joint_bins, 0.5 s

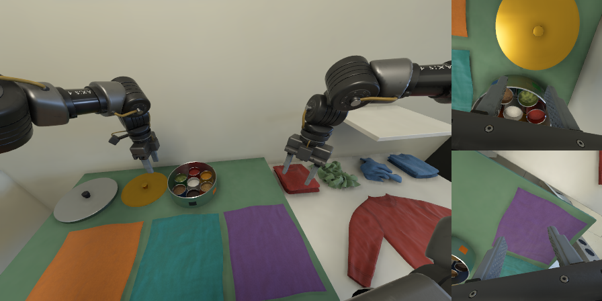R joints 137 51 -124 125 -72 34 36, 403 -323 1043, -10 15 -98, -82 -57 0, 61. L joints 114 7 -124 67 -70 34 47, 634 150 991, 0 0 -100, 98 -19 0, 56. Torso joints 687. Base. Head -14 37. Camera 134 -22 1397, 77 -20 -61, -25 -97 0

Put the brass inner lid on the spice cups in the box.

128 128 128 128 128 128 128 142 107 143 113 112 141 121 103 112 128 128 128 128 128 128
